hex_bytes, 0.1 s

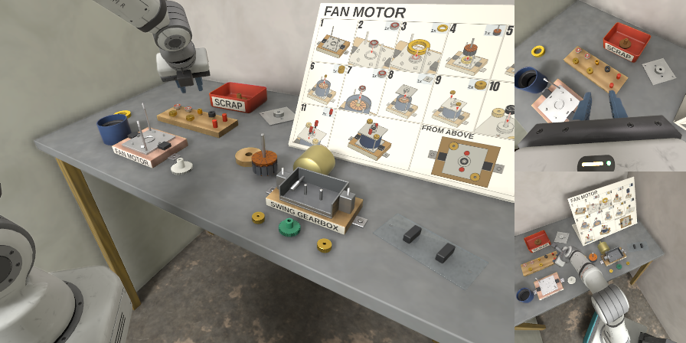R -190 286 824, -7 76 65, 99 -1 12, 32. Base. Camera 461, -4 56 83, 100 8 0

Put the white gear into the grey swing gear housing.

70178979C800800800B54800800800
